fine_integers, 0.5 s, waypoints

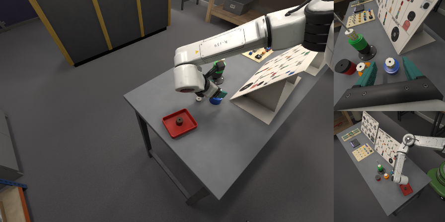R 740 -283 92, -6 -80 -60, -100 7 0, 72. Base. Head -36 54. Camera 501 152 546, 48 -34 -81, -59 -81 0
73952,-28293,9158,15930,-17204,7987,7161,0,0,0,-6273,9430

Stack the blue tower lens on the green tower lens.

73737,-30172,2673,15909,-17192,7965,7161,7,21,0,-6258,9430
